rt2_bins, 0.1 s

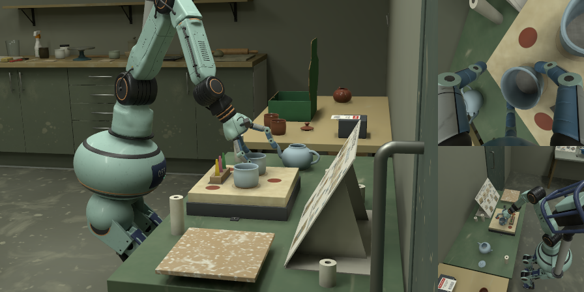R 448 -233 887, 59 10 -80, -79 -13 -59, 92, tips 0 -55 146, 47 26 147, -46 26 147. Base. Camera 769 -2018 1362, -24 94 -24, 97 24 -3

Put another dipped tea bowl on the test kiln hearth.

0 128 128 128 128 128 128 79 128 128 128 128 128 128 128 128 128 128 128 128
